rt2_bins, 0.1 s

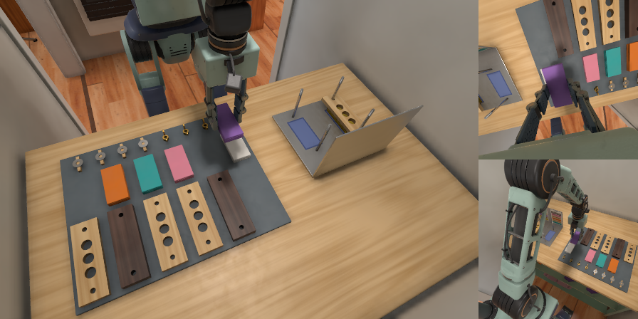R 502 -14 161, 0 -1 -100, -2 -100 1, 44. Base. Camera 862 -169 605, -47 26 -84, 41 91 5

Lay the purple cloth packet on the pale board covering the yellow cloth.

0 129 146 131 128 128 128 187 128 128 128
